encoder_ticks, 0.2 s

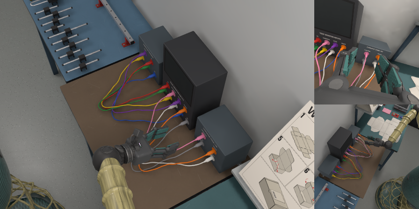R joints 114 57 49 139 6 73 109, 703 -218 179, 95 0 -31, 0 -100 0, 60. Torso joints 614. Camera 367 -743 1333, 27 48 -83, 87 -49 0
3341,2693,2609,3625,2113,2882,3293,60,614

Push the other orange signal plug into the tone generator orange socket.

done
